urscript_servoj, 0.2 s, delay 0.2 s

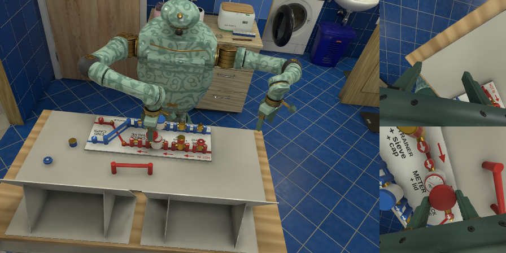R joints 112 23 -98 96 -113 103 -45, 498 -69 119, 0 0 -100, 100 -8 0, 50. L joints 113 80 -86 112 144 -130 -55, 422 416 173, 0 1 -100, 71 -71 -1, 79. Torso joints 256. Base. Camera 1419 24 1045, -73 5 -68, -3 99 11
servoj([1.9532, 0.3932, -1.7047, 1.6774, -1.9684, 1.8044, -0.7906]) # right
rq_move(140) # right
servoj([1.9688, 1.3919, -1.5076, 1.9580, 2.5179, -2.2669, -0.9543]) # left
rq_move(71) # left
set_torso([0.256])
set_base([0.000, 0.000, 0.0000])

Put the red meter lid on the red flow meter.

servoj([1.9378, 0.3403, -1.6955, 1.6766, -1.9713, 1.7957, -0.7489]) # right
rq_move(167) # right
servoj([1.9684, 1.3924, -1.5073, 1.9577, 2.5176, -2.2659, -0.9556]) # left
set_base([0.000, 0.000, -0.0001])
